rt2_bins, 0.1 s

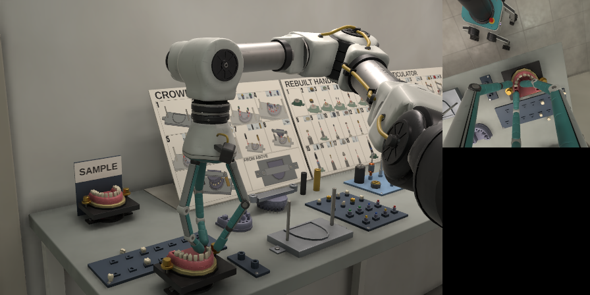R 364 -350 70, 2 4 -100, 97 -25 1, 20, tips 0 -16 200, 14 8 200, -15 8 200. Base. Camera 390 366 417, -6 -97 -25, -100 6 1

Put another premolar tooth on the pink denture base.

0 132 128 132 128 129 104 225 128 128 128 128 128 128 128 128 128 128 128 128
